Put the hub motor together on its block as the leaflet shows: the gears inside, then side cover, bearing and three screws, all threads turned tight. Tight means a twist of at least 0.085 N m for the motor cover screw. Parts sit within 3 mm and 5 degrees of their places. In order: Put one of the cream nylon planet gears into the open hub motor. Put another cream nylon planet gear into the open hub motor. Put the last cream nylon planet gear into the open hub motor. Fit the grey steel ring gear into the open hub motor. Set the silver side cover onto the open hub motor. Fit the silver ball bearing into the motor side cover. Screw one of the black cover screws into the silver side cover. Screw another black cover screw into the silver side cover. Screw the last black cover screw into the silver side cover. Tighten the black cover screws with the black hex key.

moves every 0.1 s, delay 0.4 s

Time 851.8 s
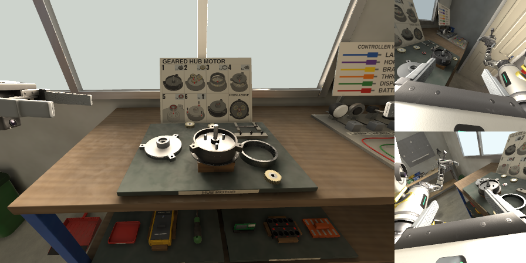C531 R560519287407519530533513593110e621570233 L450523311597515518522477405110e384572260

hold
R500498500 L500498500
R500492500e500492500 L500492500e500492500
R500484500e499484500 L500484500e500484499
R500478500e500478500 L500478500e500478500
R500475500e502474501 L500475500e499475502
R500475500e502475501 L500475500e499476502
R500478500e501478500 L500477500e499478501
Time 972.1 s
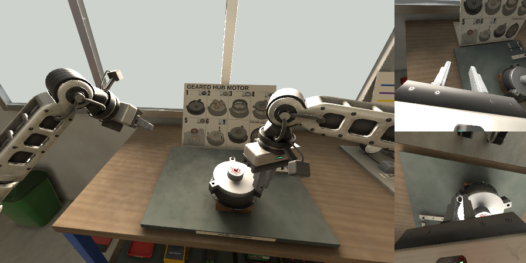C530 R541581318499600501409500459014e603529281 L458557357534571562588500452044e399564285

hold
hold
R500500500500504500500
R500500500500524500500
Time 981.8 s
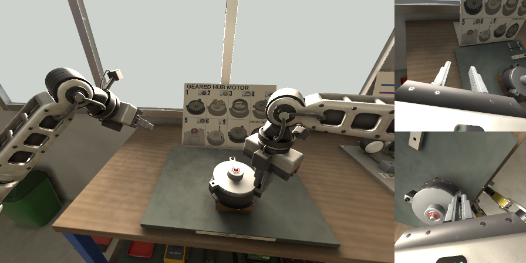C530 R541581318500600500543500409009e602522280 L458557357534571562588500452044e398564285

hold
R501501499
hold
hold
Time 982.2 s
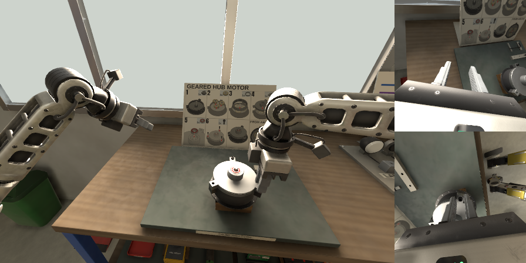C530 R540580318500600501475501403017e602520280 L458557357534571562588500452044e398564285

R500500500
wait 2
R500500500500477500500
R500500500500454500500
R500500500500447500500
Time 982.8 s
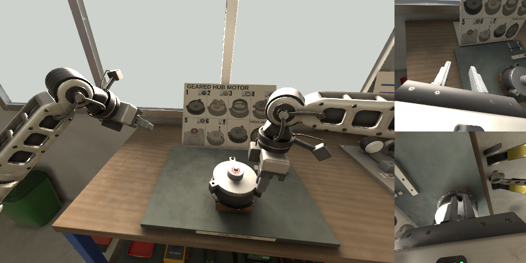C530 R541581318500600501475500403014e602520280 L458557357534571562588500452044e399564285

R500500500500447500500
R500500500500446500500
R500500500501446500500e500501500
R500500500501446500500
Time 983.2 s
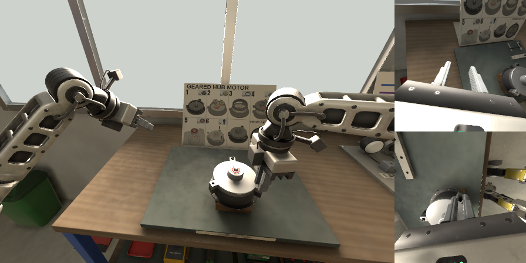C530 R541581318500600500529500404014e602522280 L458557357534571562588500452044e399564285

R500500500500446500500
R500500500500446500500
R500500500501446500500
R500500500501446499500
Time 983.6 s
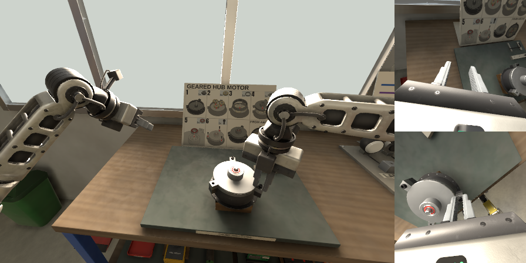C530 R541580318499600501594501466014e602523280 L458557357534571562588500452044e398564285

R500500500500446499500e499500501
R499500500500446500500
R500500500500446500500
R500500500500446500500
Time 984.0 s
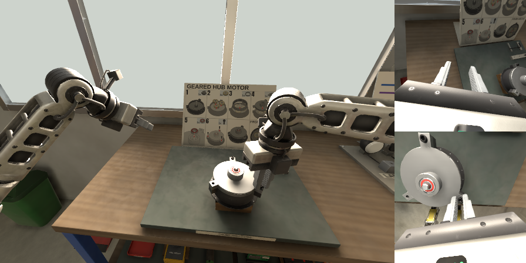C530 R541580318500600501593500537014e603525280 L458557357534571562588500452044e399564285

R500500500500446500500
R500500500500446500500e500500500
R500500500500446500500
R500500500501446500500
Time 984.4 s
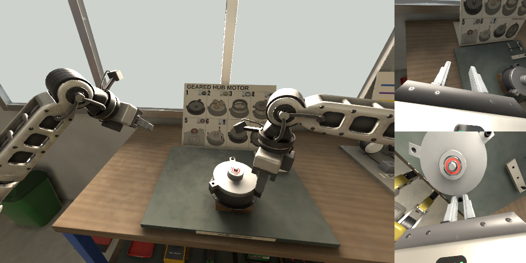C530 R541581318499600500535500594014e603526281 L458557357534571562588500452044e398564285

R500500500501446500500
R500500500500446499500
R500500500500446499500
R500500500500446500500e500501500
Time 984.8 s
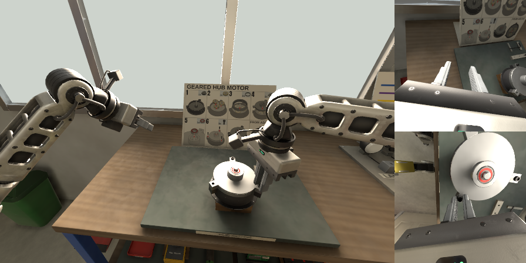C530 R541581318499600501455499589014e603527281 L458557357534571562588500452044e398564285

R500500500500446500500
R500500500500446500500
R500500500500450500500
R500500500501469500500
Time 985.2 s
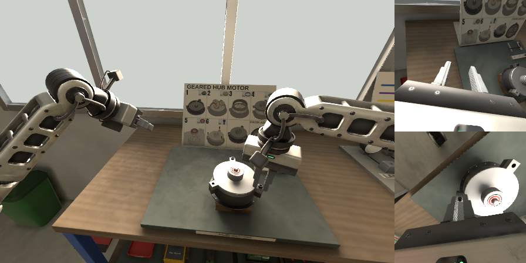C530 R541581318499600500401499517014e603529281 L458557357534571562588500452044e398564285

hold
hold
R500500500500500500486
hold
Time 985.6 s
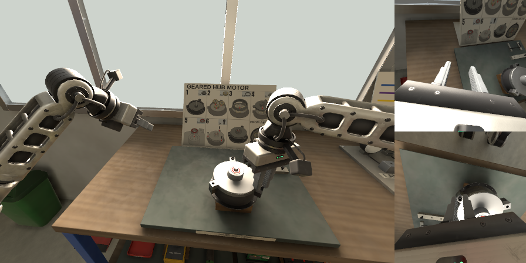C530 R541581318499600501408500460014e603530281 L458557357534571562588500452044e398564285

R500500500
hold
R500500500500504500500
R500500500499523500500e498496501
